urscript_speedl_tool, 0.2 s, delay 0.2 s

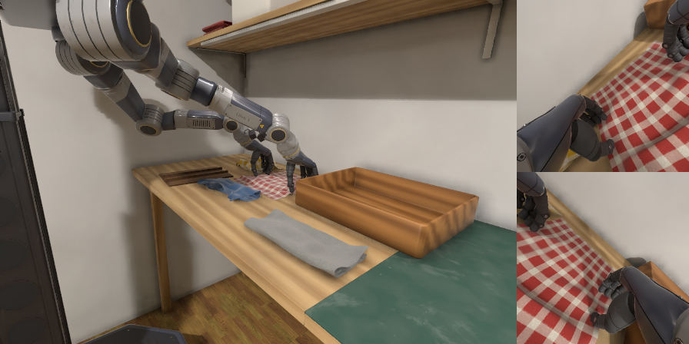R 135 294 884, 1 100 1, 75 -1 66, 38, tips 15 19 125, 21 72 125, 4 72 125, -12 73 122, -28 74 109. L 16 294 1060, 2 100 1, -87 2 -49, 38, tips 15 -20 124, 21 -73 125, 4 -74 125, -13 -73 122, -27 -74 109. Base. Camera 1070, 0 27 96, 100 -1 0

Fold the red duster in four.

speedl(in_tool([0.000, 0.000, 0.000, 0.00, 0.00, 0.00]), a=5) # right
rq_move(189) # right
set_thumb([0.000, 0.011, 0.001]) # right
set_index([0.000, -0.015, 0.000]) # right
set_middle([0.000, -0.015, 0.000]) # right
set_ring([0.000, -0.015, 0.000]) # right
set_little([0.000, -0.020, 0.000]) # right
speedl(in_tool([0.000, 0.000, 0.000, 0.00, 0.00, 0.00]), a=5) # left
rq_move(181) # left
set_thumb([0.000, -0.006, 0.000]) # left
set_index([0.000, 0.007, 0.000]) # left
set_middle([0.000, 0.012, 0.000]) # left
set_ring([0.000, 0.020, 0.000]) # left
set_little([0.000, 0.016, 0.000]) # left
set_base([0.000, 0.000, 0.00])
